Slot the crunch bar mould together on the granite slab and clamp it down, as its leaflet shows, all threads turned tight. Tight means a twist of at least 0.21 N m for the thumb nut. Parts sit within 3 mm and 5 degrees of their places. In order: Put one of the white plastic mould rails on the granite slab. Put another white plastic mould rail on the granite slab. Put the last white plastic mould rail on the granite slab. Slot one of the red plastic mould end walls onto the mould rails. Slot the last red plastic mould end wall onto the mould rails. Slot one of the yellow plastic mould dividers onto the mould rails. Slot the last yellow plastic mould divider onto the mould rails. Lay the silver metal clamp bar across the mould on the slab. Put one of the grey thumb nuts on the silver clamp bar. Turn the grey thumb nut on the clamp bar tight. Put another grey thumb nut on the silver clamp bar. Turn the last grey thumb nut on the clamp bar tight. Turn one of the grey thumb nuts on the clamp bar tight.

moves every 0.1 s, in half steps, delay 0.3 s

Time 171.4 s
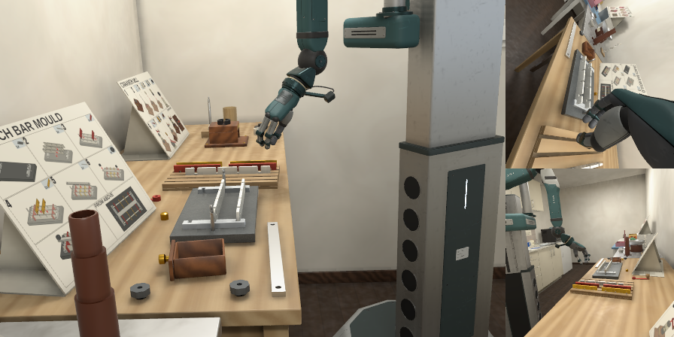C515 R513575579468592522443500418020t515530625i522564625m504564625e551437598

B563503545
B560503543
B558503540
B555502538
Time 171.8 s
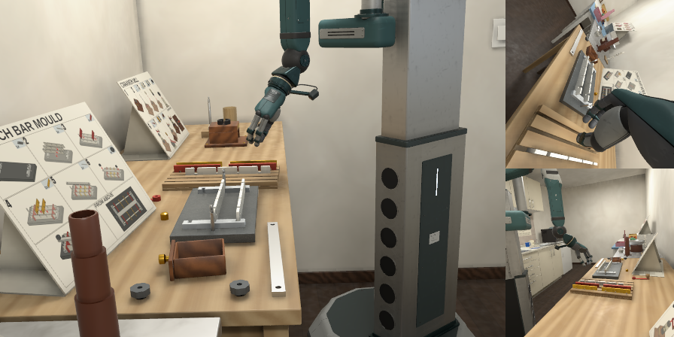C515 R505575588465592517456500410020t515530625i522564625m504564625e541437613

B552502535
B549502534
B546502531
B542502528
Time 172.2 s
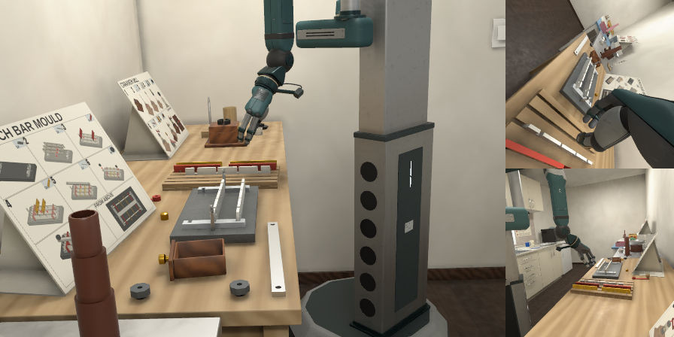C515 R499575594463592513467500405020t515530625i522564625m504564625e530437624

B538501525
R500498500 B535501522
B531501520
B527501517
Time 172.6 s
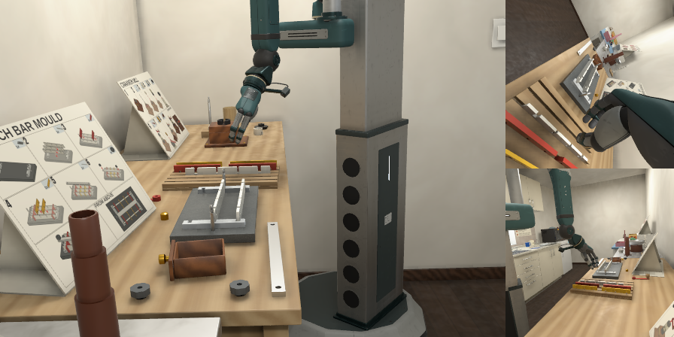C515 R492575599462592508478500402020t515530625i522564625m504564625e520437632

R500500500 B523500513
B519500510
B515500509
B510500507
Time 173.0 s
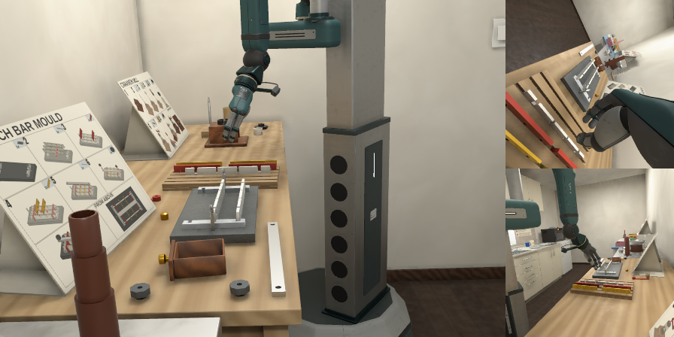C515 R487575603462592505486500401020t515530625i522564625m504564625e513437637

B506500505
hold
hold
R501502498 B500500500
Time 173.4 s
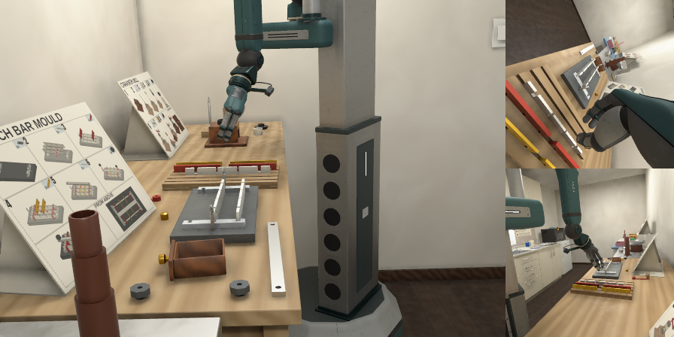C515 R484575605462592504489500401020t515530625i522564625m504564625e509437640

R504512493500498500500
R505524486
R506544481500498500500
R507560483500498500500
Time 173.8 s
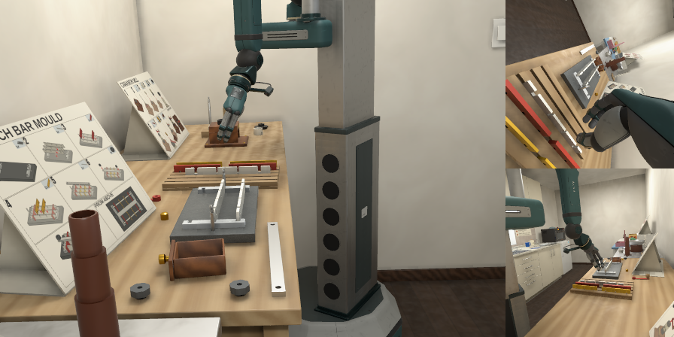C515 R483575605462592504489500401020t515530625i522564625m504564625e509437640

R504552490
R503534497
R503518500500500500500
hold
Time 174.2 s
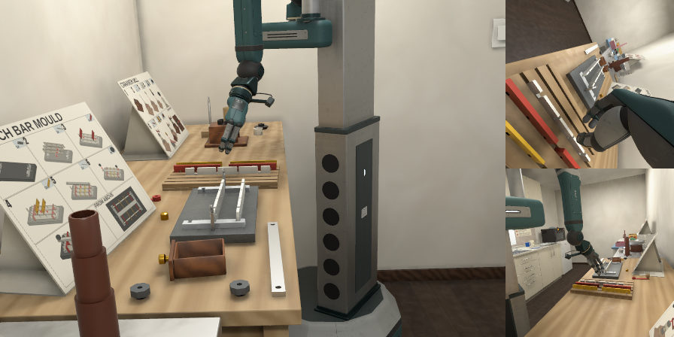C515 R484584601462592504491500400020t515530625i522564625m504564625e508446636

hold
hold
hold
hold
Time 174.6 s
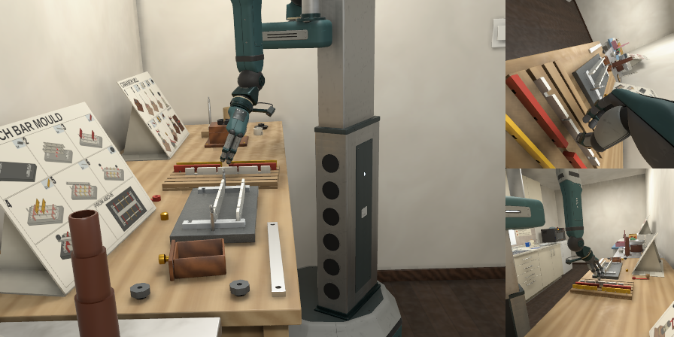C515 R485589601462592504491500400020t515530625i522564625m504564625e508451634

hold
hold
R501498498
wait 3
R502506501
R503514500
R501524498
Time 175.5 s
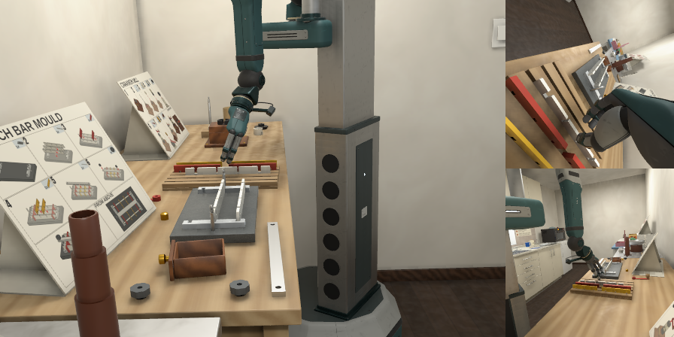C515 R485589601462592503491500400020t515530625i522564625m504564625e508451634

R503532500500500500500
R500530500
R502522501
R500512500
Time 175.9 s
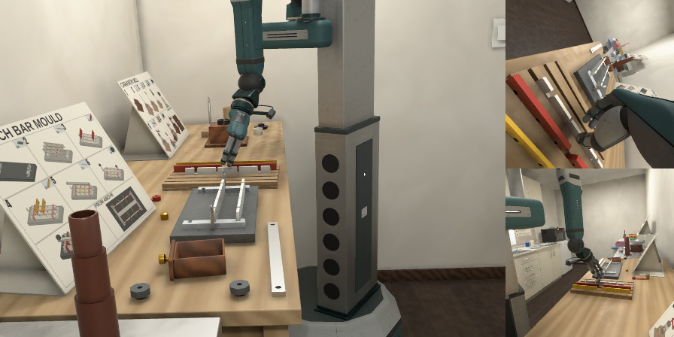C515 R485592600462593503491500400020t515530625i522564625m504564625e507454634

hold
hold
Rt500506500i500497501m500495500
hold
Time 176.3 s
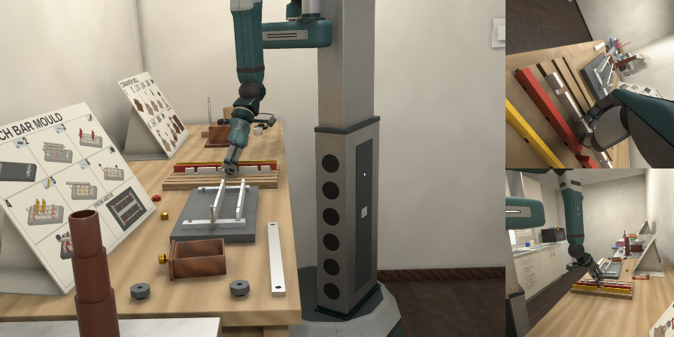C515 R485597601462593503491500400020t515530625i522564625m504564625e507459633

R502500501t500506500i500496501m500495500
Rt500506500i500494500m500495500
Rt500506500i500493500m500495500
Rt500504500i500492499m500495500
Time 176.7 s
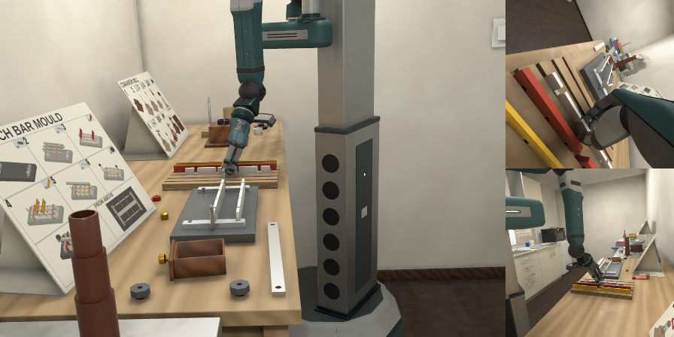C515 R485597600462592503491500400013t515533625i521562626m504561625e507459633

Rt500500499i500492499m500499499
Rt501511496i499495497m500497498
Rt502519493i499492496m500496497
Rt503525490i499488494m500494497
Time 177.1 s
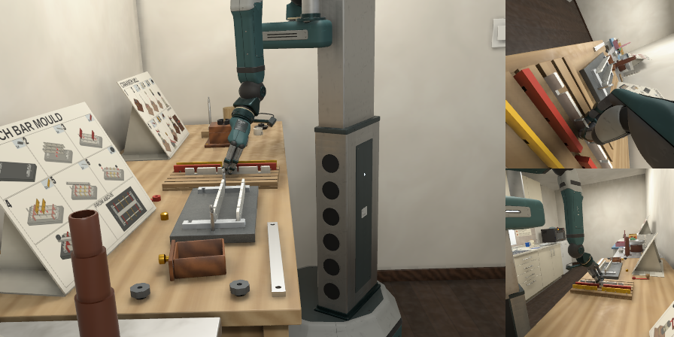C515 R485597600462593503491500400003t515538625i521556626m504556626e507459633

Rt502517494i499491497m500495498
hold
R500496500
R498490499
